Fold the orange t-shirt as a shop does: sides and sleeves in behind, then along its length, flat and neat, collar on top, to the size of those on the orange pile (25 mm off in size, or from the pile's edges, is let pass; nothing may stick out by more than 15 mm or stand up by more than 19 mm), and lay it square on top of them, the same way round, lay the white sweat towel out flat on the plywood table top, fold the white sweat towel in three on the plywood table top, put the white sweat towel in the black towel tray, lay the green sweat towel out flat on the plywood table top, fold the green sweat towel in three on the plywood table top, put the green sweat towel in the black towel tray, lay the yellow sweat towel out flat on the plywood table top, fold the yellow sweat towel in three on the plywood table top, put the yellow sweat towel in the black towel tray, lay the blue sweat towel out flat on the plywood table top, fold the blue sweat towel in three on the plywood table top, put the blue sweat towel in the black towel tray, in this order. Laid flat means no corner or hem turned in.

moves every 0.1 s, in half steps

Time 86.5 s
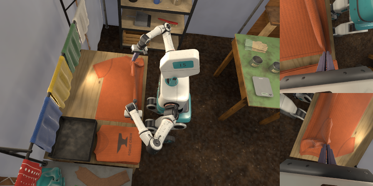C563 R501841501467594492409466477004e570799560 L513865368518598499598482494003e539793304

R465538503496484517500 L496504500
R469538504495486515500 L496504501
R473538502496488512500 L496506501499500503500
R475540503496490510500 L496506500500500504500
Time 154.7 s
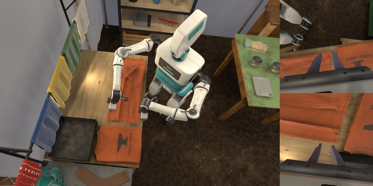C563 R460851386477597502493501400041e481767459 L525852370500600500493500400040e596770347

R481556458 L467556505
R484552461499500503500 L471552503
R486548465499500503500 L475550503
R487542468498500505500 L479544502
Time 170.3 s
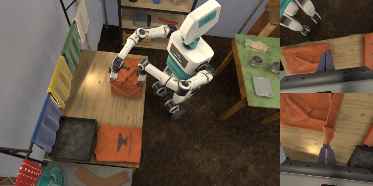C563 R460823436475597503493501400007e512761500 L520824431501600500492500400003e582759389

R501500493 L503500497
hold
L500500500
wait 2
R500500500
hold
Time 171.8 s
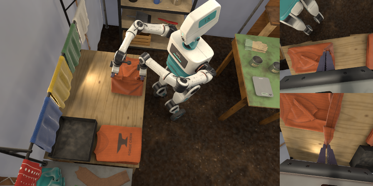C563 R462820448474597502493500400007e507756516 L522821444500600500493500400003e579757395

R506496552 L506496552
R506498553 L505498554
R505500556500498500500 L505500554
R504502557 L505502554
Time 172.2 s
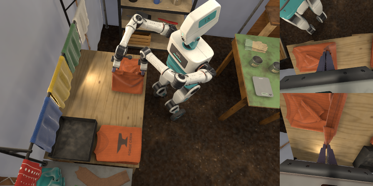C563 R463820460474596502493500400007e505754530 L523820455500600500493500400003e576756402

R505506554 L505504554
R504508552 L505508554
R503512550 L506512552
R504514548 L504514548
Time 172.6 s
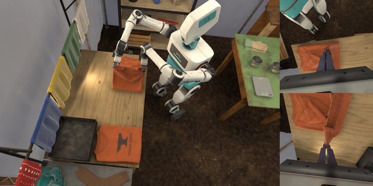C563 R464821471474596501494500400007e505755542 L524822467500600500493500400003e572756409

R505514545 L503514544
R504512542e505500539 L504514542e491498532
R502512538 L504514537
R503514533 L504512531
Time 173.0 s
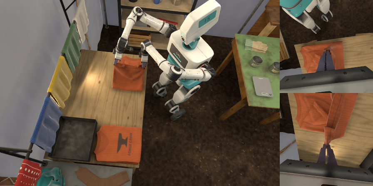C563 R465824480474596501494500400007e506756551 L525825476500600500493500400003e570757416

R501510523 L501510523
R500504511 L501504513
hold
hold
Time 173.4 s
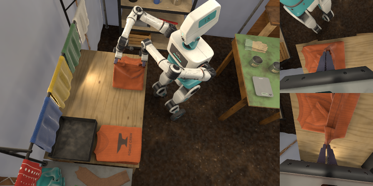C563 R465826484474597502493500400007e506757554 L525826479500600500493500400003e569757418

L500500500
hold
R501500497 L499500498 B500500499
R500500496 B500500497
R500500494 L500500496500498500500 B500500495
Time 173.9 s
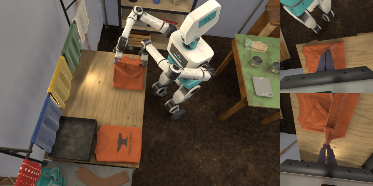C563 R465826484474597502493500400007e506756554 L525826479500600500493500400003e569757418

R500500494500498500500 L502500495 B500500493
R500500489 L501500493500498500500 B500500491
R500500485500498500500 L501500491500496500500 B500500489
R501500480500496500500 L502500488500496500500 B500500487
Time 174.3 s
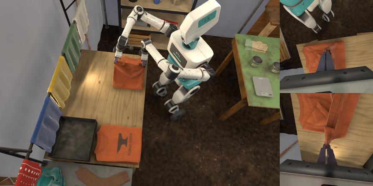C563 R465826486474597502492500400007e507756555 L525827480500600500492500400003e567757418

R502500478500494500500 L503500486500496500500 B500500486
R502500473500494500500 L502500484500496500500 B500500485
R502500469500494500500 L503500480500494500500 B500500483
R501500465500494500500 L502500478499494498500 B500500481
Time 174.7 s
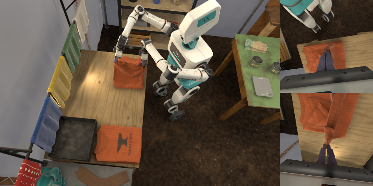C563 R465826487474597502491500400007e509756555 L525827481500600501491500400003e565757417

R500500463500494500500 L504500477499494498500 B500500480
R501500461500494500500 L503500475500492500500 B500500479
R502500456500492500500 L505500474500492500500 B500500478
R503498454498490501500 L504500473500492500500 B500500477
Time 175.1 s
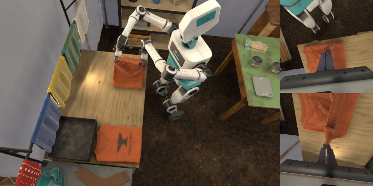C563 R465826488474597503490500400007e512756555 L525827482500600500490500401003e561756416

R502500452498490501500 L503500471500490500500 B500500477
R502500452500492500500 L502500469500490500500 B500500477
R503500449500490500500 L504500468500490500500 B500500476
R502500447500490500500e498494458 L504500468500490500500 B500500476
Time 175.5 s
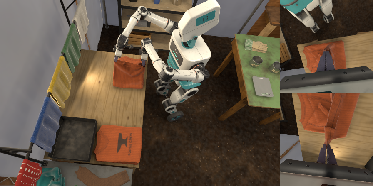C563 R465826488475597502490500400007e515757554 L524827482500600501490501400003e557756414

R501500448500490500500 L505498470497490499500 B500500476
R501498448501490502500 L504498468497490499500 B500500476
R503500449498490501500 L504500468500492500500 B500500476
R503500449498490501500 L504500468500490500500 B500500477
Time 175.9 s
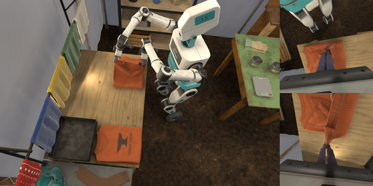C563 R465826488474597502490500400007e519756552 L525826482500600500490500400003e553755412

R502500447500492500500 L504500468500490500500 B500500478
R502500447500492500500 L504500468500490500500 B500500479
R502500452500490500500 L502500469500492500500e511492474 B500500480
R501500454501490502500 L504500473500492500500 B500500481
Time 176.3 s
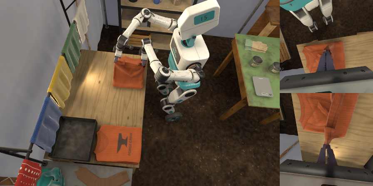C563 R465826487474597502491500400007e522758549 L524826481500600500491500400003e550755410

R502500456501492502500 L505500474500492500500 B500500482
R502500458500492500500 L505500474499492498500 B500500484
R501500461500492500500 L503500475499492498500 B500500485
R501500465498494501500 L502500478500494500500 B500500487
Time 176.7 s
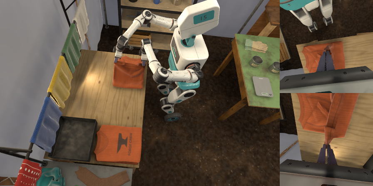C563 R465826486474597502492500400007e524759546 L525827480500600500492500400003e548754409

R502500469498494501500 L503500480500494500500 B500500489
R501498471500494500500 L504500483500494500500 B500500490
R500500474500496500500 L502500484500494500500 B500500492
R502500478500496500500 L501500487 B500500494
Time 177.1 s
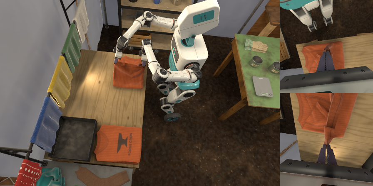C563 R465826484474597501493500400007e526760544 L525827479500600500493500400003e546754407

R501500482 L502500488500498500500 B500500496
R501500487500498500500 L501500491500498500500
R500500489500498500500 L501500493500496500500
R501500491
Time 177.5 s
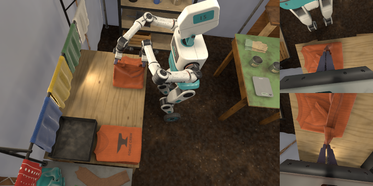C563 R465826482474597501494500400007e526760542 L525827478500600500495500400003e546754406

R501500493 L501500497
hold
hold
R500500500
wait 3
R500504511 L501504508
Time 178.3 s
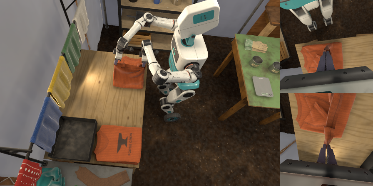C563 R465826481474597501494500400007e526760541 L525827478500600500495500400003e546754405

R502508521498500501500 L501508519
R503510529 L501512523
R504512531497500499500 L502512525
R504514531497500499500 L502514527
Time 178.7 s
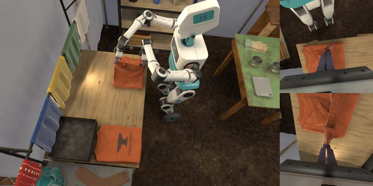C563 R466828487474597500494498400007e526760548 L525829482500600500495500400003e545755410

R505518533497500499500 L501516530500502500500
R503520535496502500500 L502518532
R504520537 L502520532
R504522537498500501500 L502522532
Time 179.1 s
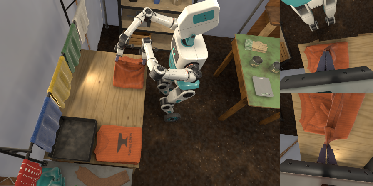C563 R466832494474597498493496400007e526761558 L526833489500600500494500400003e542757416

R504524537496500500500 L503524533
R505526539496500500500 L503526533
R504528537496500500500 L501528534500502500500
R503530535494500500500 L502530536
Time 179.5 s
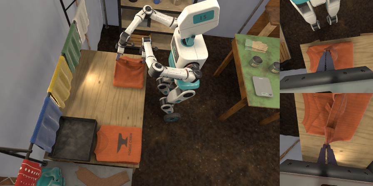C563 R467838502474596495493493400007e527764568 L526838496500600500493500400003e540760423

R504532537494500500500 L503534535
R504536537494500500500 L503534535
R503536535494500500500 L503536533
R503538533494500500500 L502538532e496514534
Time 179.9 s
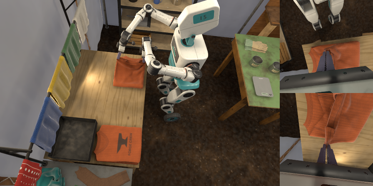C563 R468845510473596490493488401007e529768578 L527846504501600500493500400003e538764431

R504538531494500500500 L502538532
R503536529494500500500 L503536529
R502536527494500500500 L502536525
R503536525494500500500 L501536523
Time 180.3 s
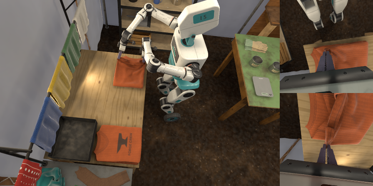C563 R469853516473595485494483402007e531773585 L527854510500600500493500400003e538768438

R503536523494500500500 L502536521
R502534521494500500500e512514523 L501534519
R503534518494500500500e510512520 L502532516
R502532514494500500500 L501530513
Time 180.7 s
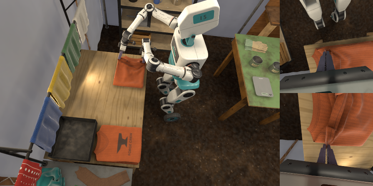C563 R469861521473594480494478403007e533776590 L528862514500600500493500400003e538773443

R500530511 L499530509
R500528506 L500528506
R501524504 L501524504
R501514502 L501514502
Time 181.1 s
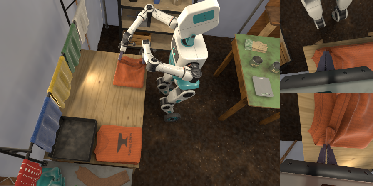C563 R470867523473594479494476403007e534779591 L528868516500600500493500400003e538777445

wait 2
L500500500
hold
R499500503498500501500 L501500502
R499500509 L501502508503500501500
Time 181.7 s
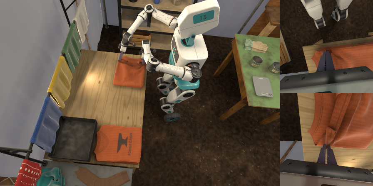C563 R469868523473594479494476403007e534780592 L528868516500600500493500400003e538777445

R502502516 L500502515
R502504521 L501504519504500500500
R502506521500502500503 L501506519506500500510
R501506519 L501506519508500499507
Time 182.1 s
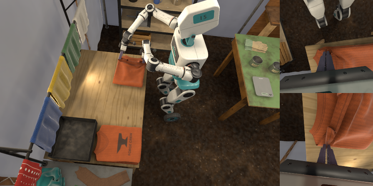C563 R470868526472594478494476403007e536780594 L528869519500600502493502400003e538778447

R501506519504500500519 L501504519511500500523
R501504523508500499500 L500502522514500498500
R501496523513500499500 L500498522514500498500
R501492523514500498500 L502494521514500498500
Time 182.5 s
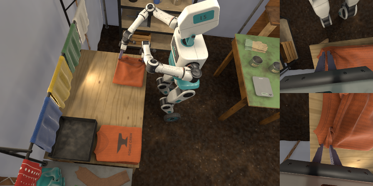C563 R470869531473595483493481402026e536780595 L528870524501599512493512401010e537780445

R503490518514500498500 L501488519513500499518
R501486513513500499500 L499484513508500499500
R500480504511500500504 L499480507504500500520
R500476500510500498500 L499476503
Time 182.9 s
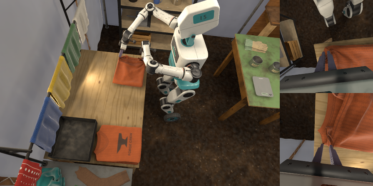C563 R470866534473596492493490401026e535777593 L528866527501598519493519402020e537780442

R500474500508500499500 L498476501502500499500
R500474500506500500500 L498476501504500499500
R502480499506500500500 L498480501
R500488500 L498490501
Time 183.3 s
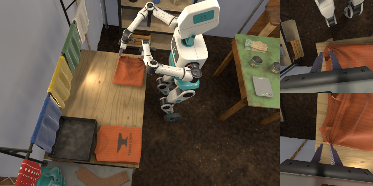C563 R470861534474596498493496400030e534774591 L528861527502598521493521402029e537778441

R500498500
hold
hold
R500500500
R502502499500500496496 L501500497498500501496
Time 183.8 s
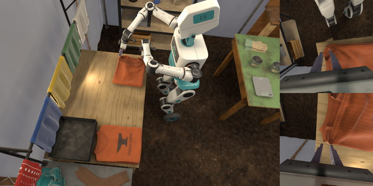C563 R470860534474596498493496400030e534774591 L528861527502598521493521402029e537778441

R507504495500500489500 L500502489496500501500
R511506491500500485490 L498506486494500500490
R513510490502500484500 L498508484491498499500
R511514491501500482493 L498512486489498500493
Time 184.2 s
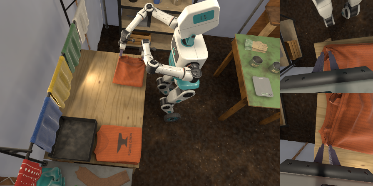C563 R472862533483599499493498400020e532775587 L527862525501599516494516402019e537777441

R512518493501500480500 L498516486488500503500
R510514494500498483500 L500514489492500501500e501508508
R505506496e494500485 L500506496496500500500e494534496
R502502499501500497500e498494494 Le496554491
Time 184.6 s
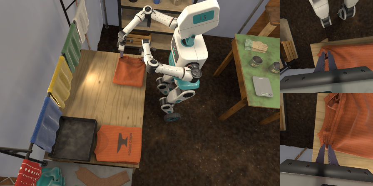C563 R474864531495600499493498400013e530777583 L527865522501599510493510401012e537780443

Re499496496 Le499560487
Le503564490
R500504500500500500496 L498504501500500500496e505560496
R504512499500500494500 L498512501496500501500e506538509
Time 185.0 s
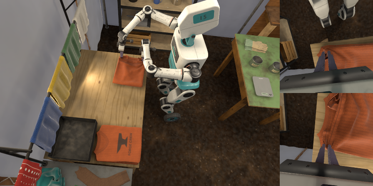C563 R474865531495600499493499400013e529776582 L527865522501599510494510401012e537793441

R510528498500500489500 L499524498494500502500e504520516
R513540499501500491500 L501536502496500501500e504510509
R511538500 L499536503e503512507
R504510499 L497510503e501506504
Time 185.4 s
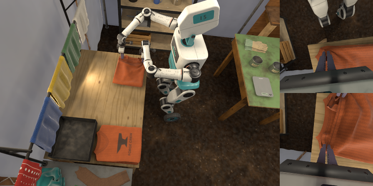C563 R477872531501600500493500400007e528780580 L527871522500600507494507400007e538797444

R494480496 L493482505
R485468495 L485470506
R479472496 L475472508
R472484494 L463484509
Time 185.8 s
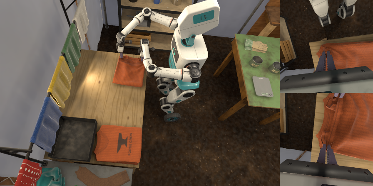C563 R474867530501600500493500400007e528778579 L524867524500600507493507400007e538795445

R468498496 L458500508
R480522499 L471522509
R492536501500500500504 L489538509500500500504
R498532501 L498534505498500501500
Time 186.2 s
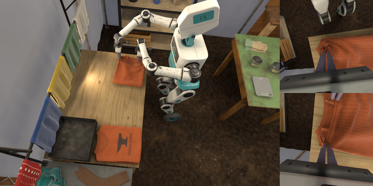C563 R470870530501600500493500400007e526782574 L518870526501600507494507400007e539796449

R499516498501500502510 L500518500498500501510
R498498494 L502500495496500501500
R496486491500500500505 L503486490496500501512
R494476485 L501476487496500500500
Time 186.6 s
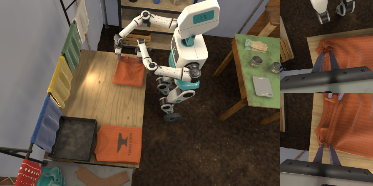C563 R469871529501600500493500400022e526782573 L518871525500600505493505400023e540796450

R495470483500500500505 L501468482496500500504
R494466481 L505464481496500500500
R494464479500500500503 L507462480496500500503
R493462477 L504462479
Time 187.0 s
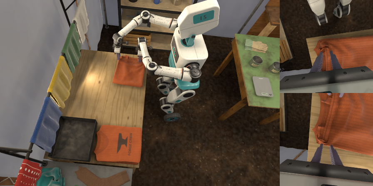C563 R468864525501600500493500400030e525779570 L519864521500600502493502400030e538792447

R492466480 L503466481498500501500
R496480489 L503480490498500501500
L501494497
hold
